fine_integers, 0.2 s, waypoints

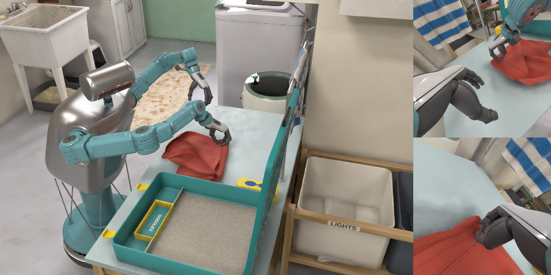R 641 131 831, -3 -1 -100, 93 37 -3, 4, tips 17 43 119, 20 59 122, 4 65 123. L 480 306 928, -15 -29 -95, -98 18 10, 70, tips 15 -4 124, 21 -89 125, 4 -89 125. Base. Camera 1093 -1264 1893, -28 77 -57, 95 32 -4
64052,13139,83148,-17553,-25877,403,371,1675,4304,11895,2040,5871,12197,422,6479,12277,48016,30614,92826,18332,-21553,1763,6993,1517,-431,12435,2098,-8914,12517,390,-8935,12505,0,0,0

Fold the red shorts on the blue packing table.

63682,12974,83141,-17549,-25869,408,0,1801,5805,11343,2015,4533,11827,419,5455,12153,47996,30560,92858,18332,-21554,1764,7051,1525,-444,12437,2094,-8956,12484,433,-8964,12484,43,2,0
